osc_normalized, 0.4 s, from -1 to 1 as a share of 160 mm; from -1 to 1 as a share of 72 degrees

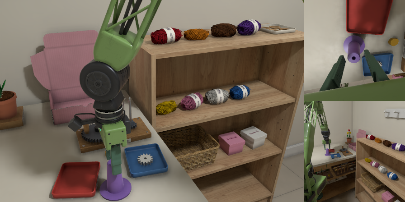R 690 104 81, 0 0 -100, 66 -75 0, 52. Base. Camera 408 573 531, 32 -84 -45, -94 -35 -1

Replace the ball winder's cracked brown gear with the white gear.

[0.123, -0.268, 0.240, -0.013, 0.014, 0.000, -0.13, 0.000, 0.000, 0.000]
